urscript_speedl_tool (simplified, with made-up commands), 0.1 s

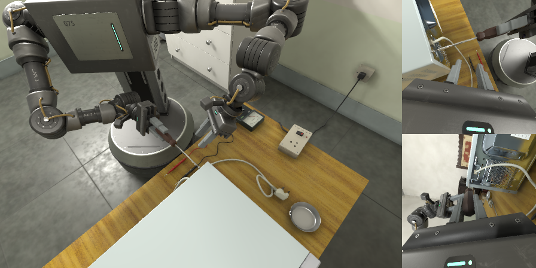R -154 548 401, 71 1 -71, -28 92 -26, 22. L -30 534 368, -61 77 -19, -21 8 97, 35. Camera 801, -5 81 58, 100 6 0

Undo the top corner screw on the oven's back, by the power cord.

right: speedl(in_tool([0.000, 0.000, 0.000, 0.00, 0.00, 0.00]), a=5)
right: rq_move(227)
left: speedl(in_tool([0.000, 0.000, 0.000, 0.00, 0.00, 0.00]), a=5)
left: rq_move(174)
